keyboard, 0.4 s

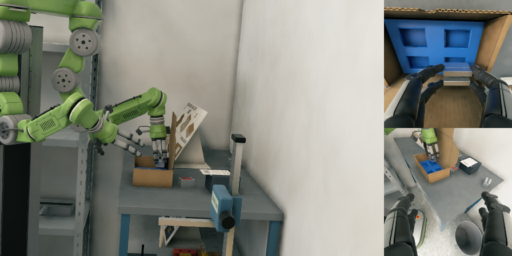R -208 341 1634, 45 57 69, 88 -13 -46, 126, tips 18 -74 147, 18 74 147, -18 74 147, -18 -74 147. L -94 457 2034, 15 99 1, -11 0 99, 49, tips 19 50 148, 18 -15 147, -18 -14 147, -18 51 147. Base. Camera 537, 1 15 99, 100 -8 0

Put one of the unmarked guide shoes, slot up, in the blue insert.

L> f31 w1 x15
